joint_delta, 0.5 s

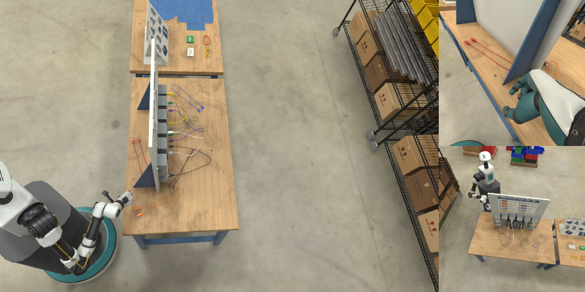R joints -13 29 133 29 -70 44, 388 -236 106, 7 46 -89, 97 -23 -5, 16, tips 14 25 124, 15 69 126, 6 43 74, -10 41 66, -21 40 59. Torso joints 359. Base. Camera 147 -877 1968, 42 19 -88, 61 -79 12

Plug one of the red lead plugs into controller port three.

R493520495511518510500t500499500i500500500m500500500l500500500 B491559593
